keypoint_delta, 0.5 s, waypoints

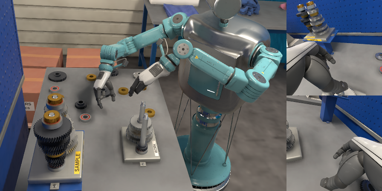R -84 799 1087, 33 91 -26, -62 0 -78, 40, tips 15 9 124, 15 84 125, 6 43 74. L 39 617 931, -33 90 27, 63 0 78, 37, tips 15 -11 125, 15 -82 125, 6 -44 74. Base. Camera 879, 5 57 82, 100 -10 0

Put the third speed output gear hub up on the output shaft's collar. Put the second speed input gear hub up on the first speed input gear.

R500500501499500500500500500t500500500i501500500m500500500 L500500501502500503497500495t500502500i500498500m500500500 B484432348
